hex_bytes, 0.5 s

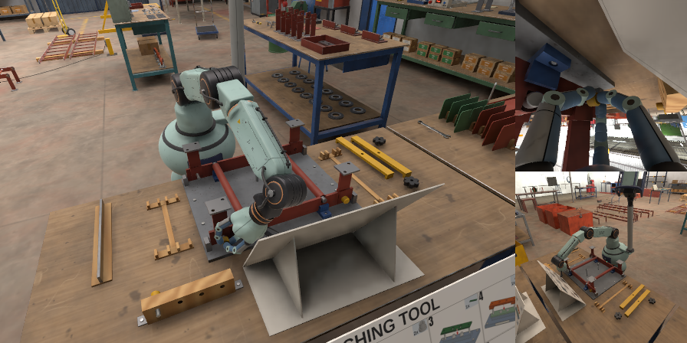R -106 624 543, -59 80 12, -57 -31 -76, 9, tips 0 -19 145, 1 1 144, -15 8 146. Base. Camera 676, -2 58 81, 100 4 0

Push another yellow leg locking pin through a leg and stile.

7D87EB80F800800800FFF800800800800800800800800800800800800
